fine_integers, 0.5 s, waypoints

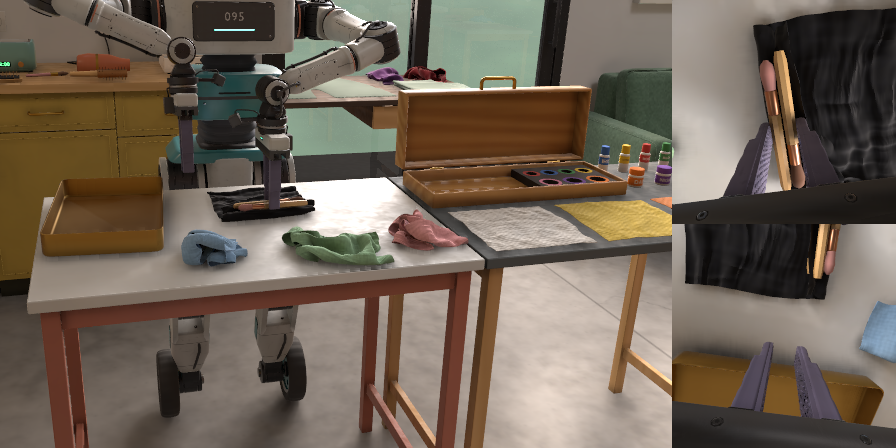R 376 -147 116, 17 0 -99, 99 2 17, 27. L 429 39 38, 0 0 -100, -100 -7 0, 30. Base. Camera 2111 -300 618, -90 27 -35, 27 96 3
37623,-14716,11640,21171,21502,1865,2692,42867,3931,3832,-22992,21382,-41,3006,0,0,0

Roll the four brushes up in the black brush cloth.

37620,-14714,11641,21168,21500,1860,2692,42290,3972,3504,-23003,21384,-29,2629,1,3,2
